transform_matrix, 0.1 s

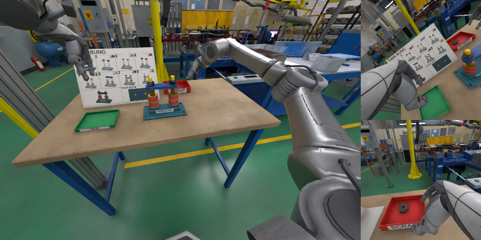R 833 -301 128, 30 52 -80, 87 -49 1, 41, tips 12 11 134, 16 90 135, 7 47 80, -11 43 71. L 640 147 235, 0 0 -100, -100 10 0, 18, tips 15 -27 134, 17 -75 136, 7 -47 80, -11 -43 71. Base. Camera 138 -27 371, 74 -24 -63, -30 -95 0
right matrix: 0.380 0.874 0.303 0.833 0.700 -0.486 0.523 -0.301 0.604 0.013 -0.797 0.128; gripper: 0.041; thumb: 0.012 0.011 0.134; index: 0.016 0.090 0.135; middle: 0.007 0.047 0.080; ring: -0.011 0.043 0.071
left matrix: -0.096 -0.995 0.000 0.640 -0.995 0.096 -0.003 0.147 0.003 -0.001 -1.000 0.235; gripper: 0.018; thumb: 0.015 -0.027 0.134; index: 0.017 -0.075 0.136; middle: 0.007 -0.047 0.080; ring: -0.011 -0.043 0.071
base: 0.000 0.000 0.000

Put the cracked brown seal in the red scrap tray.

right matrix: 0.368 0.886 0.282 0.790 0.708 -0.463 0.533 -0.329 0.603 0.003 -0.798 0.146; index: 0.016 0.091 0.135; middle: 0.006 0.048 0.080; ring: -0.010 0.043 0.071
left matrix: -0.096 -0.995 0.001 0.640 -0.995 0.096 -0.002 0.146 0.002 -0.001 -1.000 0.235; gripper: 0.017; thumb: 0.015 -0.026 0.134; index: 0.016 -0.075 0.135
